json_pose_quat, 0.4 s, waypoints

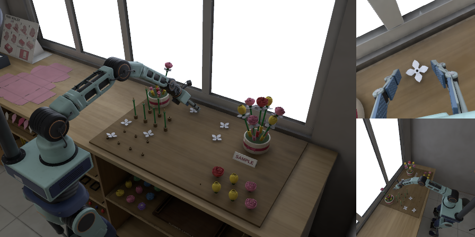R 835 -112 55, 60 -14 -79, -22 -97 0, 78. Base. Camera -507 -971 1152, 65 47 -60, 56 -83 -3
{"arm": {"position": [0.835, -0.112, 0.055], "rotation": [0.038, 0.939, -0.106, 0.324], "gripper": 0.078}, "base": [0.000, 0.000, 0.000]}

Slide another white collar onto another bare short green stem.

{"arm": {"position": [0.841, -0.114, 0.039], "rotation": [0.036, 0.940, -0.103, 0.323]}}
